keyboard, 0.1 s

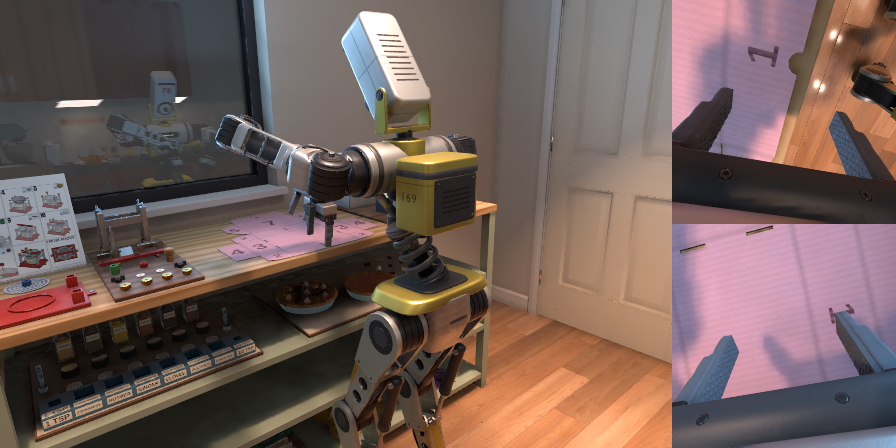R -149 383 1539, -42 86 -27, -58 -3 82, 90. L -70 409 1339, -9 99 12, 57 16 -81, 89. Base. Camera 453, -1 27 96, 100 4 0

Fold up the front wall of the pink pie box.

R> d1 f13
